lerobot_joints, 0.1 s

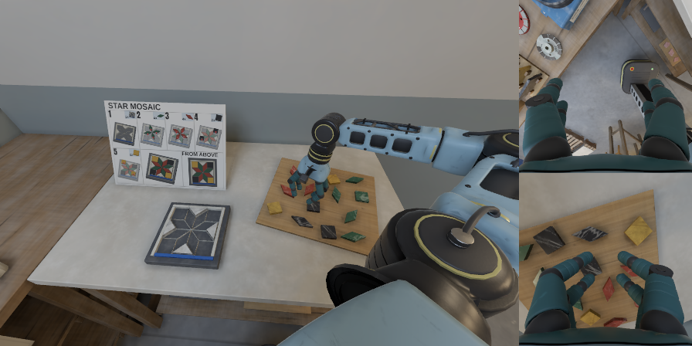R joints 87 102 -97 117 94 -76 -3, 346 -426 952, 3 15 -99, 96 28 7, 32, tips 19 -24 131, 19 24 131, -19 24 131, -19 -24 131. L joints 25 112 -10 110 -66 98 -75, 352 440 1159, 0 0 -100, 0 -100 0, 112, tips 19 66 131, 19 -66 131, -19 -66 131, -19 66 131. Torso joints 738. Base. Head -40 44. Camera 115 -53 1442, 55 -46 -70, -64 -77 0
{"right_j1.pos": 86.6, "right_j2.pos": 101.5, "right_j3.pos": -97.3, "right_j4.pos": 116.6, "right_j5.pos": 93.7, "right_j6.pos": -76.4, "right_j7.pos": -2.5, "right_grip.pos": 29, "right_thumb_x.pos": 18.6, "right_thumb_y.pos": -24.1, "right_thumb_z.pos": 130.6, "right_index_x.pos": 18.6, "right_index_y.pos": 24.2, "right_index_z.pos": 131.0, "right_middle_x.pos": -18.6, "right_middle_y.pos": 24.2, "right_middle_z.pos": 131.0, "right_ring_x.pos": -18.6, "right_ring_y.pos": -24.2, "right_ring_z.pos": 131.0, "left_j1.pos": 24.6, "left_j2.pos": 111.8, "left_j3.pos": -9.9, "left_j4.pos": 109.7, "left_j5.pos": -65.6, "left_j6.pos": 97.8, "left_j7.pos": -75.3, "left_grip.pos": 100, "left_thumb_x.pos": 18.6, "left_thumb_y.pos": 66.1, "left_thumb_z.pos": 131.0, "left_index_x.pos": 18.6, "left_index_y.pos": -66.1, "left_index_z.pos": 131.0, "left_middle_x.pos": -18.6, "left_middle_y.pos": -66.1, "left_middle_z.pos": 131.0, "left_ring_x.pos": -18.6, "left_ring_y.pos": 66.1, "left_ring_z.pos": 131.0, "t1.pos": 738.4, "forward.pos": 0.0, "left.pos": 0.0, "turn_left.pos": 0.0, "pan.pos": -39.7, "tilt.pos": 44.1}

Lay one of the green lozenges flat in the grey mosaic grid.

{"right_j1.pos": 82.6, "right_j2.pos": 116.0, "right_j3.pos": -96.6, "right_j4.pos": 123.2, "right_j5.pos": 90.4, "right_j6.pos": -75.5, "right_j7.pos": -3.0, "right_grip.pos": 29, "right_thumb_x.pos": 18.6, "right_thumb_y.pos": -24.3, "right_thumb_z.pos": 130.7, "right_index_x.pos": 18.6, "right_index_y.pos": 25.0, "right_index_z.pos": 130.6, "right_middle_x.pos": -18.6, "right_middle_y.pos": 25.0, "right_middle_z.pos": 130.6, "right_ring_x.pos": -18.6, "right_ring_y.pos": -25.0, "right_ring_z.pos": 130.6, "left_j1.pos": 24.4, "left_j2.pos": 111.8, "left_j3.pos": -9.8, "left_j4.pos": 109.7, "left_j5.pos": -65.7, "left_j6.pos": 97.8, "left_j7.pos": -75.2, "left_grip.pos": 100, "left_thumb_x.pos": 18.6, "left_thumb_y.pos": 66.1, "left_thumb_z.pos": 131.0, "left_index_x.pos": 18.6, "left_index_y.pos": -66.1, "left_index_z.pos": 131.0, "left_middle_x.pos": -18.6, "left_middle_y.pos": -66.1, "left_middle_z.pos": 131.0, "left_ring_x.pos": -18.6, "left_ring_y.pos": 66.1, "left_ring_z.pos": 131.0, "t1.pos": 738.5, "forward.pos": 0.0, "left.pos": 0.0, "turn_left.pos": 0.0, "pan.pos": -39.7, "tilt.pos": 44.1}
